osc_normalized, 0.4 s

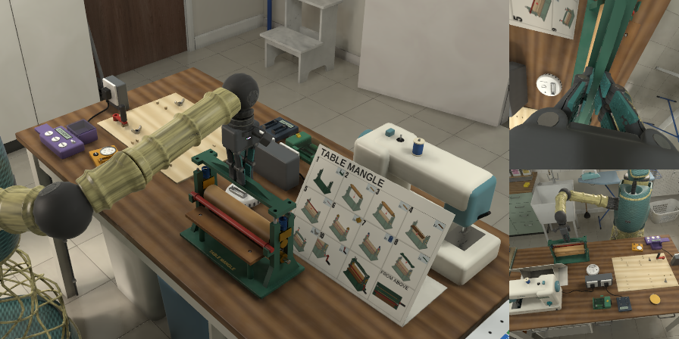R 770 -437 266, -1 1 -100, -92 -39 1, 14. Base. Camera 371 -1718 1204, 26 78 -57, 94 -33 -1

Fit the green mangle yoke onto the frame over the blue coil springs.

[-0.001, -0.001, -0.065, 0.000, 0.000, 0.000, 1.00, 0.000, 0.000, 0.000]
